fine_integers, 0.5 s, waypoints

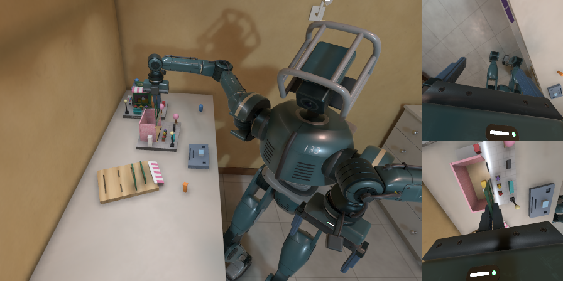R 126 -679 988, 1 0 -100, -69 72 0, 4. L 359 211 1110, 0 0 -100, 0 -100 0, 110. Base. Camera 777 227 1624, -61 -51 -60, -68 72 7
12552,-67881,98846,-11666,29106,-21,433,35921,21127,111011,31408,18,17,11000,0,0,0

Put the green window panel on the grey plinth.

12406,-68019,90446,-11680,29153,-60,14,35949,21096,111087,31414,20,13,11000,-10,-8,0
